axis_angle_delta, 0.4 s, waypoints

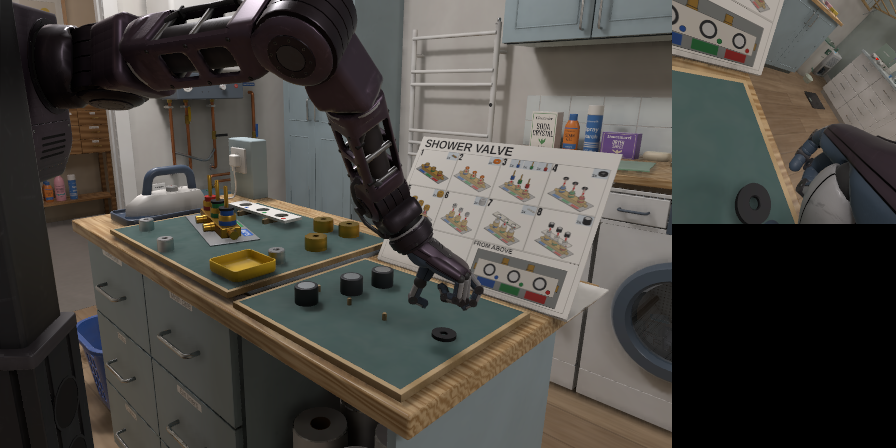R 25 -623 48, 0 0 -100, -22 -97 0, 30, tips 13 10 91, 13 69 91, 6 37 62, -8 34 56, -18 33 50. Base. Camera -652 -417 372, 96 -6 -27, -7 -100 0

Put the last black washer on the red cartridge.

position: 0.1 -0.1 -4.9; rotation: -0.56 0.35 0.75 0.1; gripper: 3.1; thumb: 0.0 0.0 0.0; index: 0.0 0.0 0.0; middle: 0.0 0.0 -0.1; little: 0.0 0.0 0.0
base: 0.0 0.0 0.0
